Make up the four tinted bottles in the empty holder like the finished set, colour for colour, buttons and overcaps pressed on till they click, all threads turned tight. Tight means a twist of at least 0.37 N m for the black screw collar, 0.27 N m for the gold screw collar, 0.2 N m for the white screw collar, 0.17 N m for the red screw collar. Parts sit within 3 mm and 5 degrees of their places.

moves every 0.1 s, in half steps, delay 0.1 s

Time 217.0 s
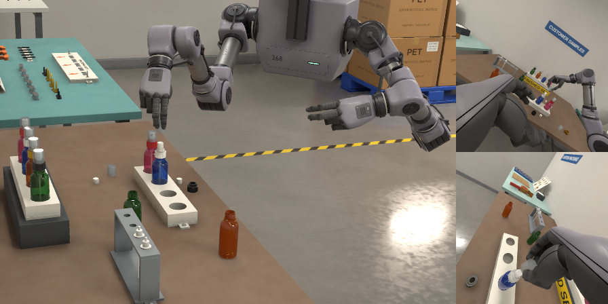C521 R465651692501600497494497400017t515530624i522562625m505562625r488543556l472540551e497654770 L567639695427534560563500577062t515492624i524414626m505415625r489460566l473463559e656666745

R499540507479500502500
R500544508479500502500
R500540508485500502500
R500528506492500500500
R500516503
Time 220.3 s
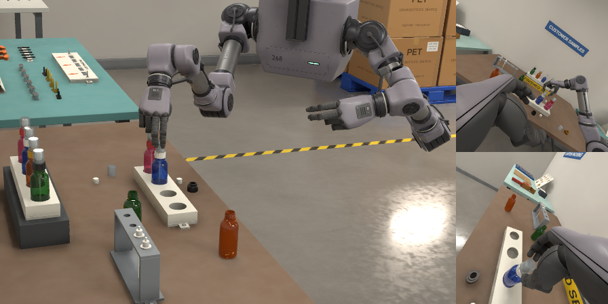C521 R465662692501600497494497400033t515522624i523571625m505571625r489540566l473538559e499659773 L567639695427534560563500577062t515492624i524414626m505415625r489460566l473463559e656666745

R490488534
R492506526503500500500
R496514510
R500520503
R502524504
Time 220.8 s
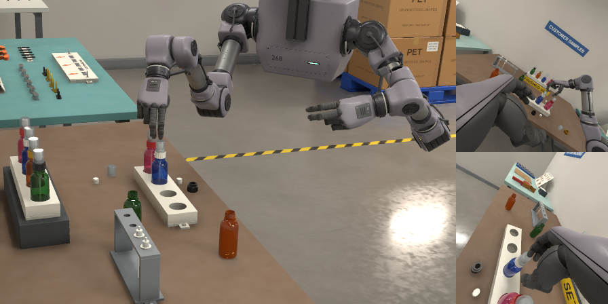C521 R463660698500600500494500400033t515522624i523571625m505571625r489540566l473538559e497660774 L567639695427534560563500577062t515492624i524414626m505415625r489460566l473463559e656666745

R505534510
R506546514
R506552517
R508558518i500502502
R508558518i500503503
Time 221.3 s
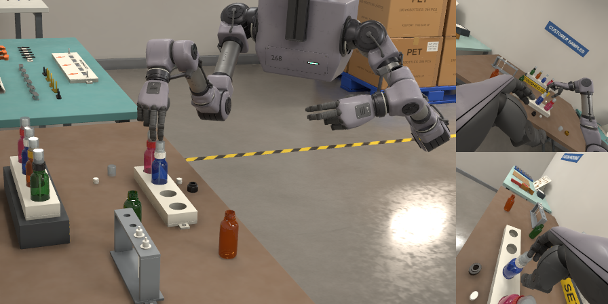C521 R463661698500600495494495400032t515522624i523569623m505571625r489540566l473538559e498664777 L566638695427534560563500577062t515492624i524414626m505415625r489460566l473463559e656666745

R506556517i500504503
R505540513i500504504
R505522507i500505504
R501506501
R501494496
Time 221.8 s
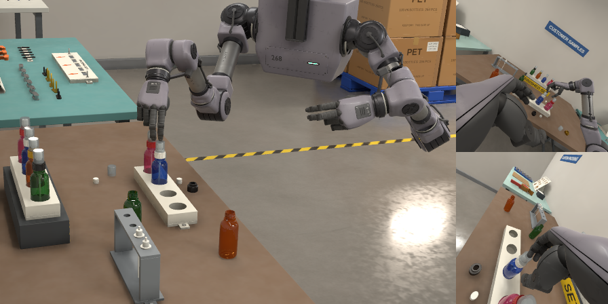C521 R463661698500600496494496400033t515522624i523570626m505571625r489540566l473538559e498663776 L566639695427534560563500577062t515492624i524414626m505415625r489460566l473463559e656666745

R501488493i500504501
R502486489i500502500
R506492476i500498499
R510502466i500497498
R506514476
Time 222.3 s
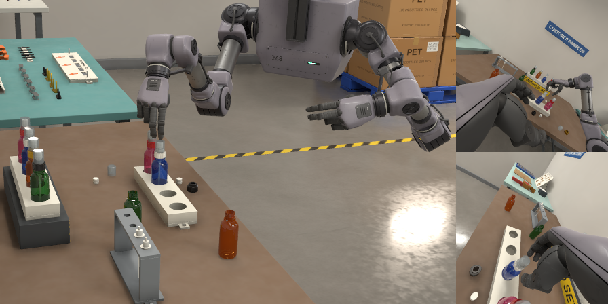C521 R463659695500600500494500400035t515522624i523573627m505571625r489540566l473538559e497658773 L566639695427534560563500577062t515492624i524414626m505415625r489460566l473463559e656666745

R503526491t500502500i499494499m500498500
R500530500t500505500m500495500
R501526501m500495500
R500516500t500505500i500496500m500495500
Rt500504500i500496500m500495500
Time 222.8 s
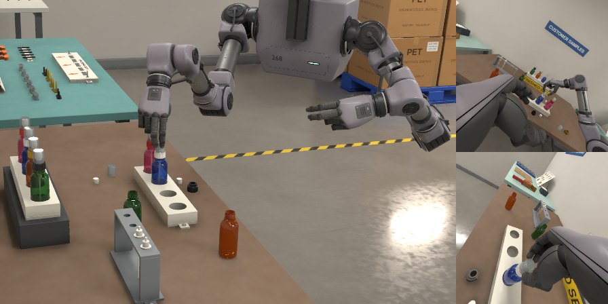C521 R464664692500600500494500400025t515526624i522566625m505567625r489540566l473538559e499659773 L567639695427534560563500577062t515492624i524414626m505415625r489460566l473463559e656666745

Rt500504500i500496500m500495500
R500500500t500499500i500501500m500495500
Rt500504499i500499500m500499499
Rt501510497i500496499m500497498r500500498l500500498
R500494500t501512497i500495499m500497498r500500497
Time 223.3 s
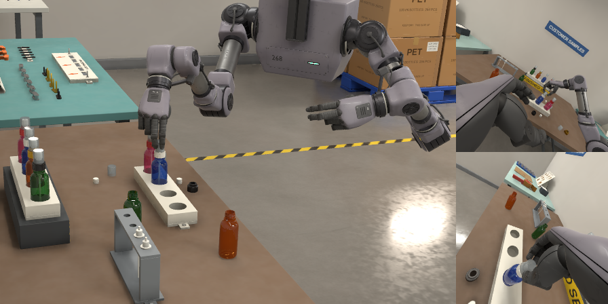C521 R464665692500600500494500400020t515528625i522564625m505562626r489540566l473538559e499659773 L567639695427534560563500577062t515492624i524414626m505415625r489460566l473463559e656666745

R500488500t501508498i500496499l500500497
R500488500t501509498i500495499m500495498r500500497
R500490500r500500497l500500498
Ri500495498l500500498
Rr500500497l500500498
